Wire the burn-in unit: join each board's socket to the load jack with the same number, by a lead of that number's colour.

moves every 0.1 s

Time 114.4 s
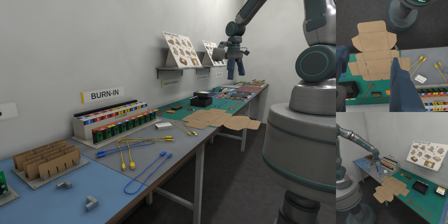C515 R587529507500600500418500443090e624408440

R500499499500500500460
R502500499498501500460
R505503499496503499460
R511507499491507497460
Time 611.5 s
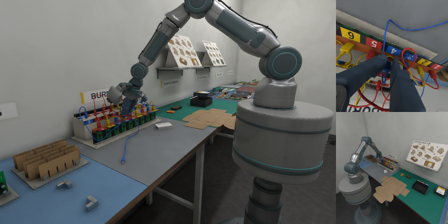C515 R441574477461591512455493411014e532447457

R502502499
R503501498
R505499496
R505498495
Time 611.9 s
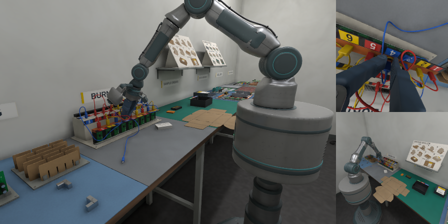C515 R442575476461591512455493411014e532447456

R506498495
R506499495
R506499495
R506499495
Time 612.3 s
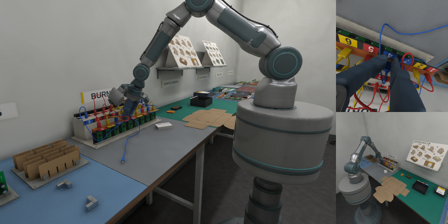C515 R444575474461591512455493411014e533446455

R505498495
hold
hold
R499499502
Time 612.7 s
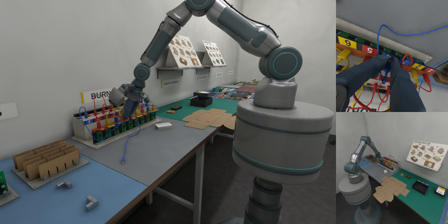C515 R444575473461591512455493411014e533445455

R497498505
R496498507
R496498507
R498499505
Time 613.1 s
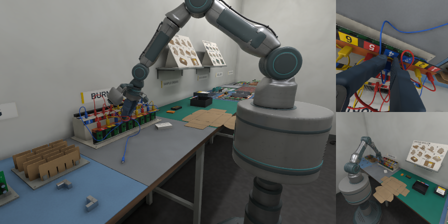C515 R442575475461591512455493411014e532446456

hold
hold
hold
R502499500
R502500500
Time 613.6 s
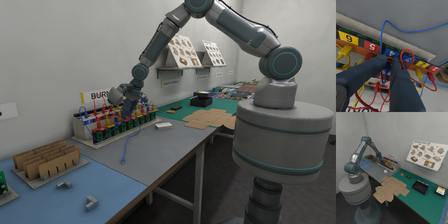C515 R442575476461591512455493411014e532447456

R501501499
R500500497
R500500498
R501500500500500500500
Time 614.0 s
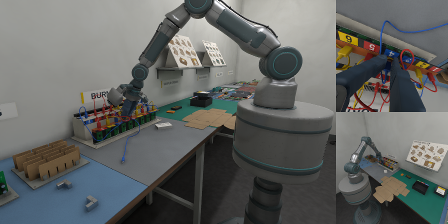C515 R442575476461591513455493411014e532447456

R503500502
R504500503
R503500502
R501499499
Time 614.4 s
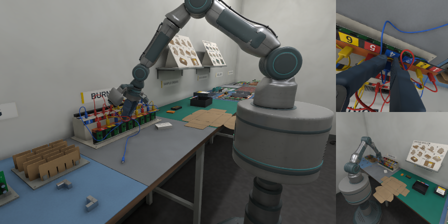C515 R442575476460591513455493411014e532447456

R499499499
R498499500
R499499499
R502499498
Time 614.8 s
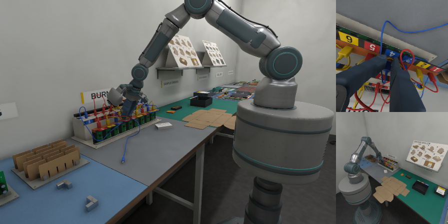C515 R442575476461591513455493411014e532447456

R504500497
R504500498
R502501499
R501503500
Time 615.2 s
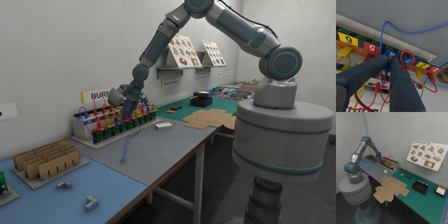C515 R442576476461591513455493411014e532447456

R500504500
R501505500
hold
hold
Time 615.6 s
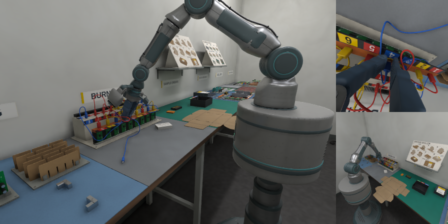C515 R442576476460591513455493411014e531447456

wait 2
R500506500
R500508500
R500510500
R501512499
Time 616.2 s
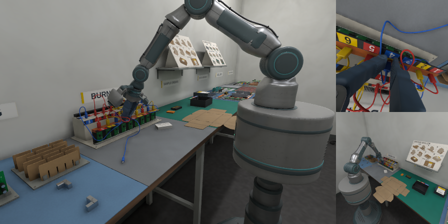C515 R442577476460591513455493411014e531448456

R501513499
R502511500499500498500
R503512500497500493500
R504512499494500489500
